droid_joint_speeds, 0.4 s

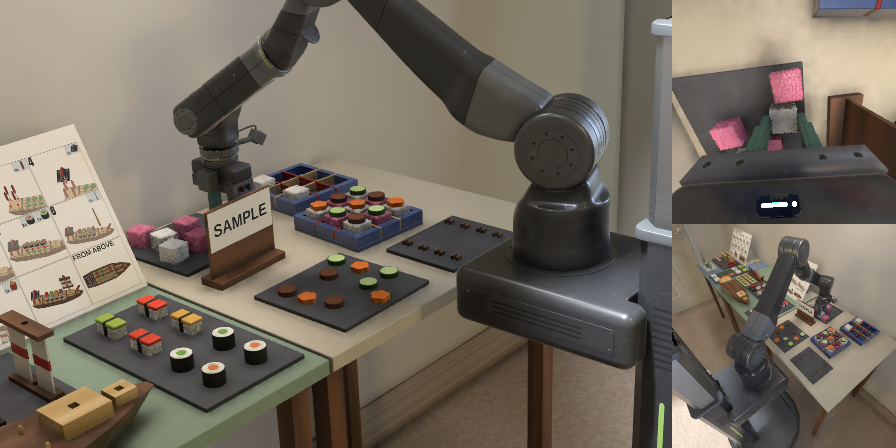R joints -18 62 63 0 55 108, 673 133 44, 0 0 -100, -100 0 0, 37. Torso joints 491. Base. Camera -763 1358 800, 64 -67 -38, -74 -67 -6

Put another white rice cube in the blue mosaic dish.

[0.05, -0.18, 0.01, 0.00, 0.17, -0.04, 0.69, 0.000, 0.000, 0.000, 0.000]
